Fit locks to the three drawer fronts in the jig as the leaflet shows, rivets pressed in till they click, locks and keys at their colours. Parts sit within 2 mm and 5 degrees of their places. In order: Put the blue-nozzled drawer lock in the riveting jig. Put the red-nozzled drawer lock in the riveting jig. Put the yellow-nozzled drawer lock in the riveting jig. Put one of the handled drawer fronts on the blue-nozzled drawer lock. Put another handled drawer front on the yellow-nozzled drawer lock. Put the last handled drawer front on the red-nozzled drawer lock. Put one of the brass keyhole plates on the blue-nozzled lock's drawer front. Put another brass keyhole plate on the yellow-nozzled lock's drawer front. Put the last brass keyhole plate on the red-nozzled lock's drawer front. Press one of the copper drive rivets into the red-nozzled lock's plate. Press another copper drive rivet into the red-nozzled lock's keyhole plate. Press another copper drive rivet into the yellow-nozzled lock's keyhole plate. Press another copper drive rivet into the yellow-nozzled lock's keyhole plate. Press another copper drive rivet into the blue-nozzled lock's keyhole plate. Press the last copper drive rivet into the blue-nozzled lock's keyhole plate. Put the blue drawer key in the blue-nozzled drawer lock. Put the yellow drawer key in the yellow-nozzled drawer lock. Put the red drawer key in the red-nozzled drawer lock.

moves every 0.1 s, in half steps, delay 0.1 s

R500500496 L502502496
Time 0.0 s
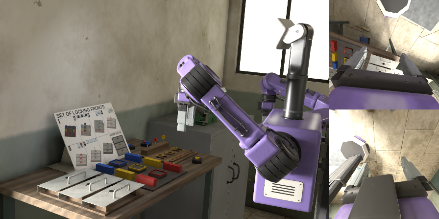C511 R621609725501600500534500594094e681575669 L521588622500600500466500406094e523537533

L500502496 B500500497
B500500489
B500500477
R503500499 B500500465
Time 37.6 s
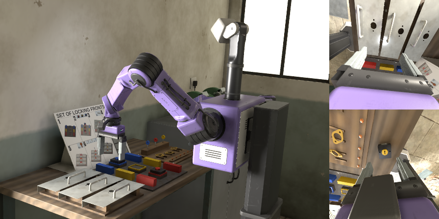C511 R548648772500600499600500494070e631587775 L450630653500600500415500552094e483534587

R504534502502508501500
R503516499
R501508498
hold
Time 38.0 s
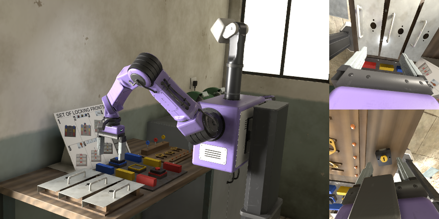C511 R548656773500600500599500487070e631587775 L450630653500600500415500552094e483534587

R500502500
hold
hold
R500514500
R499528497
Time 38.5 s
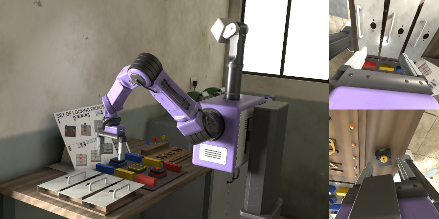C511 R549656773500600500599500487070e631587775 L450630653500600500415500552094e483534588

R499542497
R499546497
R500542500
R500532500
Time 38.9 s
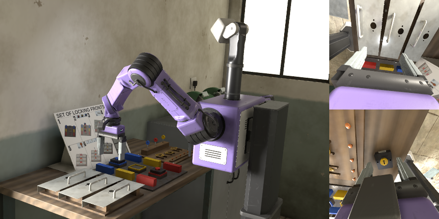C511 R548662772500600500599500487070e630587776 L450630653500600500415500552094e483534588

R500522500
R498512499500500500500
R500506500
hold
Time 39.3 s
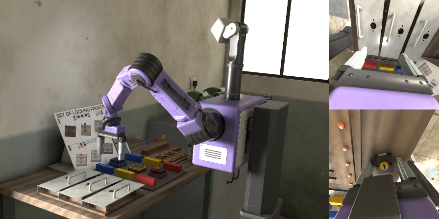C511 R548666772500600500599500487070e629587776 L450630653500600500415500552094e483534588

hold
hold
R501500498500500500460
R500500500500500500460
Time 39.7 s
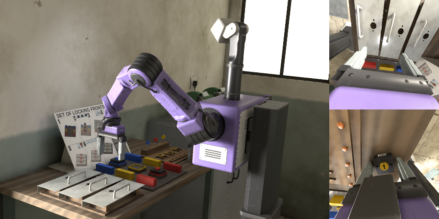C511 R548667772500600500599500487069e629587777 L450630653500600500415500552094e483534588

R500500500500500500460
R500500500500500500490
R495488496500496500490
R488468492500490500490
R463446475500480500500
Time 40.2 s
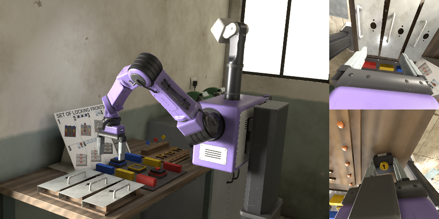C511 R548666772500600500599500487049e629587777 L450630653500600500415500552094e483534588

R432434453500466500500
R402434432500456500500
R383442421500452500500
R377450415500450500500
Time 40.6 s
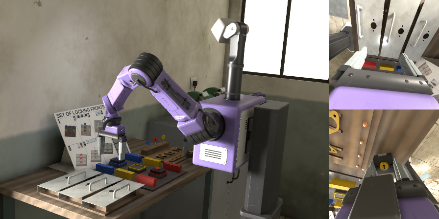C511 R537656764500600500600500507049e620585781 L450629653500600500415500552094e483534588

R376454413500450500500e338470526
R377454411500448500500
R375456410499448502500
R375456410499448502500
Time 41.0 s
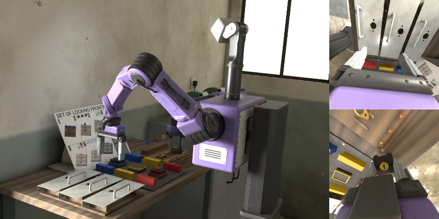C511 R517648750501600501594499535049e594580786 L450630653500600500415500552094e483534588

R372456411499450502500e351476467
R372456411499450502500e356482454
R372456411499450502500e362484441
R376472413499448502500e372498435
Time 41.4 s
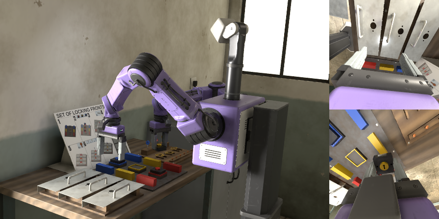C511 R496641736501600501580499560049e568575782 L450630653500600500415500552094e483534588

R379498414499448502500e378514427
R399528428499452502500e399532433
R431554451499462502500e432540451
R461558474498472504500e464544473
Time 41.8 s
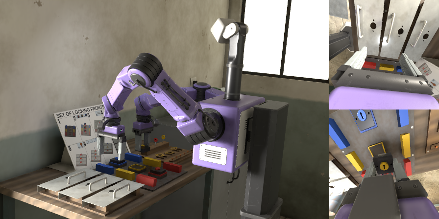C511 R477641723501600501559499580049e547576770 L450630653500600500415500552094e483534588

R484550492499484502500
R496534500499492502500
R499520502
R500512500
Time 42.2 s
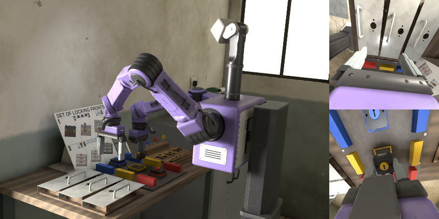C511 R474649721500600500551500586049e542582767 L450630653500600500415500552094e483534587

hold
hold
hold
hold
hold
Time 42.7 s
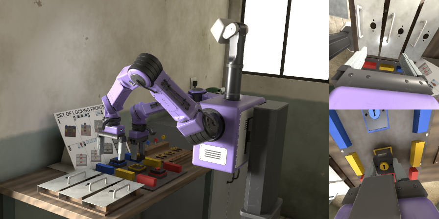C511 R474650721500600500551500586049e542583767 L450630653500600500415500552094e483534587

R500512500
R500526500
R500536500498498499500
R500538500
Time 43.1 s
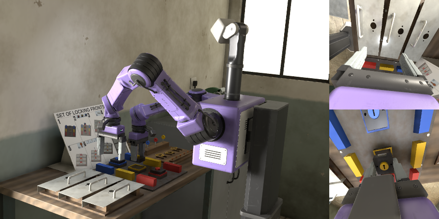C511 R474653721500600500551500586049e542583767 L450630653500600500415500552094e483534587

R500534500e502522501
R500530500e501522498
R503524499 Le500498500
R500518500
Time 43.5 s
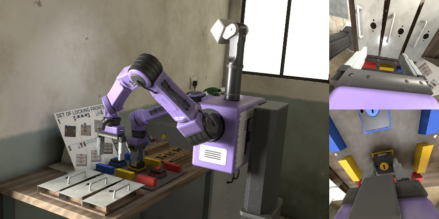C511 R474659721501600499551500586049e542587766 L450629653500600500415500552094e483534587

R503516499
R500508500
hold
hold
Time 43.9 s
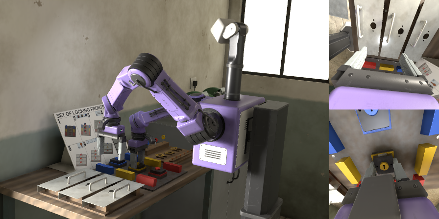C511 R474661721501600500551500586049e542589766 L450630653500600500415500552094e483534587

R500502500500500500517 L500500500500500500460
L500500500500500500460
L500500500500500500460
L500500500500500500482
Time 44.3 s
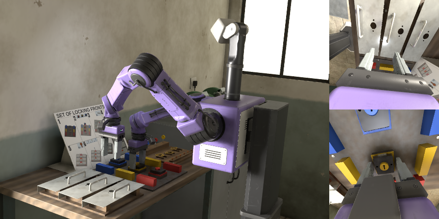C511 R474661721500600500551500586066e542589766 L450630653500600500415500552040e483534587

R500496500 L497502501
R502474501 L482512509
R505448504 L460526518
R521418526 L430544530
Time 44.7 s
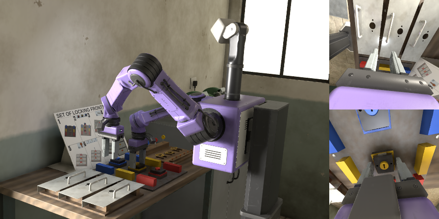C511 R474659721500600500551500586066e542589766 L449631654500600500415500552036e483534588

R543404554500502500500e554446544 L405560540500498500500
R566412583e588458565 L388572548
R584430606e611470570 L387574549e438576577
R596446618e623478567 L406562543501498503500e450568565
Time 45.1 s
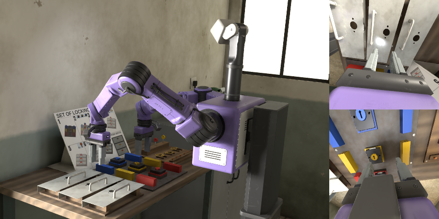C511 R481645729500600500551500586066e550581772 L433640660501600499414501551036e474542598

R599456622e634484559 L429548532
R601460621e633494547 L455528520
R601460621e638494536 L473514509
R603460622501502498500e633502525 L487506505
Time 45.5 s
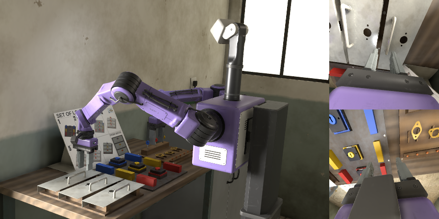C511 R496638749499600499551501586066e571578783 L422648665501600499414501551036e468552607

R599464620
R589468606
R571476586
R551482560
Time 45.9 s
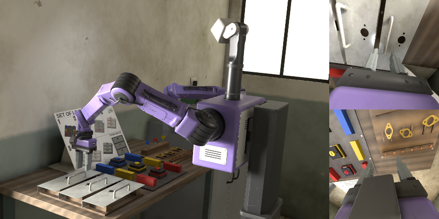C511 R512632768499600500552501585066e592578786 L421648666500600500414500551036e467553608

R531490537 L498500499
R516494521
hold
hold
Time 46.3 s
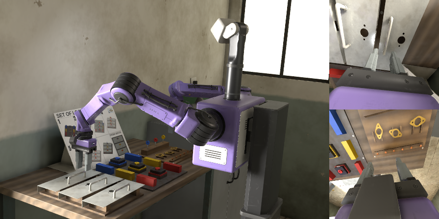C511 R517630774500600500552500585066e600579786 L421648666500600500414500551036e467553608

hold
hold
hold
L500514500500500500494
L500530500
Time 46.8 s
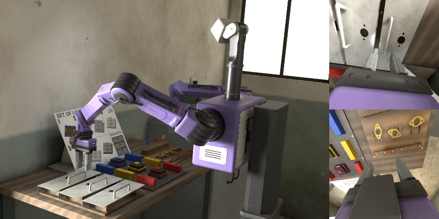C511 R517630775500600500552500585066e600579786 L421648666500600500414500551036e467553608

L498542499
L498542499
L500534500
L501524498
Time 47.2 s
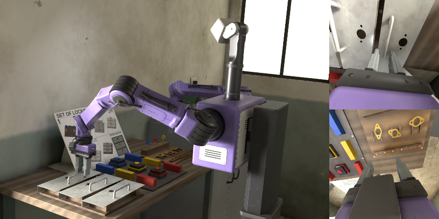C511 R517630775500600500552500585066e600579786 L421655666500600500414500551030e466556610

L500512500
hold
hold
hold
L500500500500500500470
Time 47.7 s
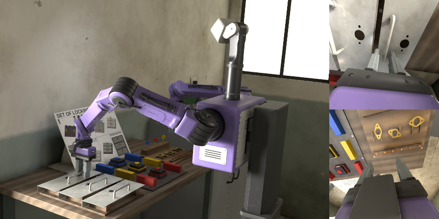C511 R517630775500600500552500585066e600579786 L421657666500600500414500551030e465557611

hold
hold
hold
L500496500
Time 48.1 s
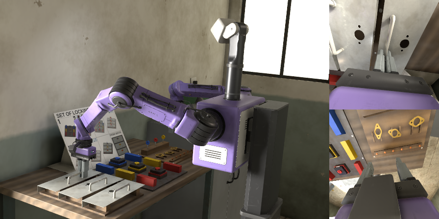C511 R517630775500600500552500585066e600579786 L421657666500600500414500551007e465557611

L500474500
L503444504
L513408520
L527384544
L547390577
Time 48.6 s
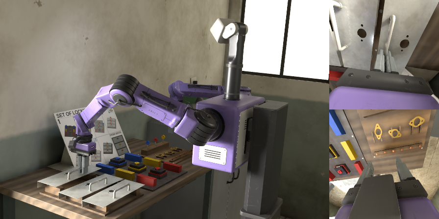C511 R517630775500600500552500585066e600579786 L421650666500600500414500550007e467553609

L562412606e527462553
L574440625500502500500
L578456636
L582466638
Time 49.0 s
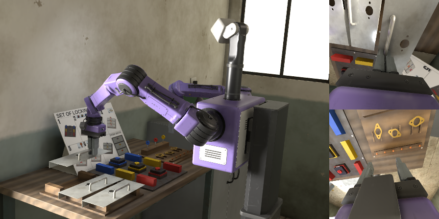C511 R517630775500600500552500585066e600579786 L430635681500600500414500550007e471546617

L584468637
L584470637
L583470636
L582472638
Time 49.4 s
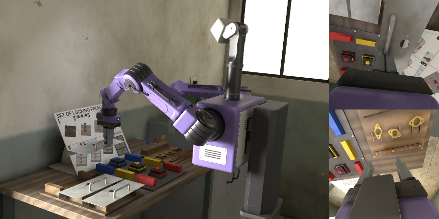C511 R517630775500600500552500585066e600579786 L443630704500600500414501551007e477546633

L583478636
L579506630
L572542617
L552590585
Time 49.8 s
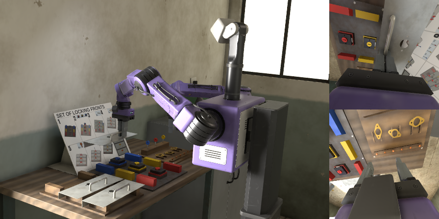C511 R517630775500600500552500585066e600579786 L456626726501600500414501551007e485551650

L531622551
L512622521e498578530
L502604505501500503500e488568512
L498572499e488548503
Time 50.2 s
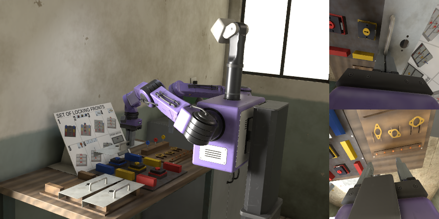C511 R517630775500600500552500585066e600579786 L463643738501600500414501551007e489566661

L497546496
L499526497
L499514497
R501500498 L499508497
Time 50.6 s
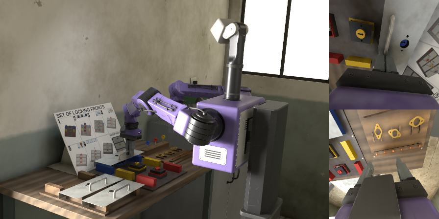C511 R517630775500600500552500585066e600579786 L463653738500600500414500551007e488572662

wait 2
L500498500
L500498500
L500498500499500502500
hold
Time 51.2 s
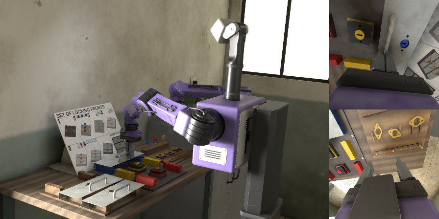C511 R517630775500600500552500585066e600579786 L463655738500600500414500551007e488573662

hold
L501498498
L504500497
L504504497
L503506499
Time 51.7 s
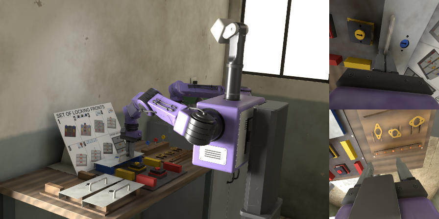C511 R517630775500600500552500585066e600579786 L464655738500600500414500551007e488573662

L500508500
L500508500
L500506500
L501504498
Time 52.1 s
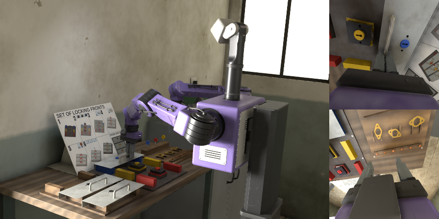C511 R517630775500600500552500585066e600579786 L464656738500600500414500551007e488574662

hold
hold
hold
L500500500500500500528
hold
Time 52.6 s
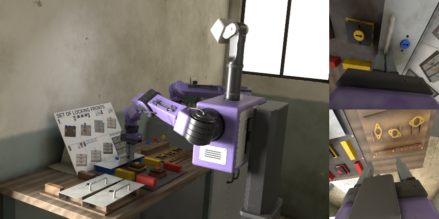C511 R517630775500600500552500585066e600579786 L464657738500600500414500551007e488574662

hold
hold
L500486500
L500460500
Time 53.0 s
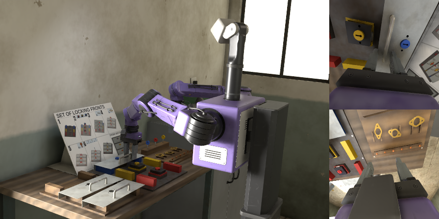C511 R517630775500600500552500585066e600579786 L464657738500600500414500551035e488574662

L499424493
L495386482
L490380453
L482400413e466392414
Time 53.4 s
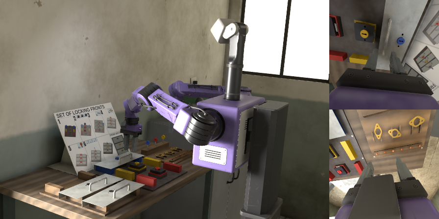C511 R517630775500600500552500585066e600579786 L463644736499600500414499551035e488567660

L476442377e456398389
L469482354499502497500e452416379
L468512342e456436376
L467526339e460452376
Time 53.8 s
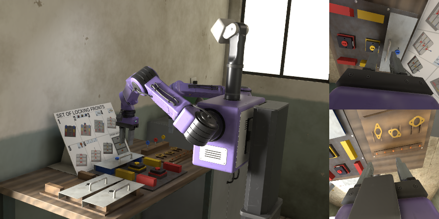C511 R517630774500600500552500585066e600579786 L459635717499600501414499551035e481550645

L470532338e467464377
L470534338498502499500e473474378
L470534338e480482377
L468534337e485490377
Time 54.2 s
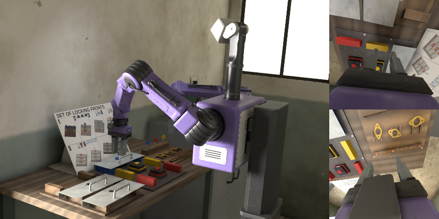C511 R517630775500600500552500585066e600579786 L453640691500600500415499552035e476543624

L467534339e492496376
L467536339e496504376
L473532355
L479526383
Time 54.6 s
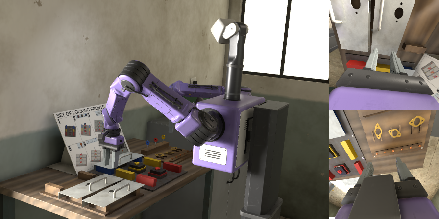C511 R517630774500600500552500585066e600579786 L448645665500600501415499552035e474542604

L488518421
L492512452
L494506475
L496502489
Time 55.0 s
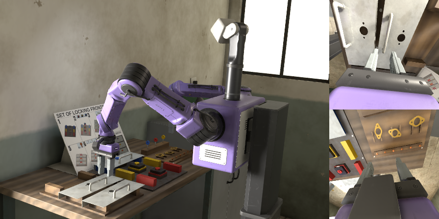C511 R517630774500600500552500585066e600579786 L446648652500600500415500552035e474543591

hold
hold
L499500497
hold
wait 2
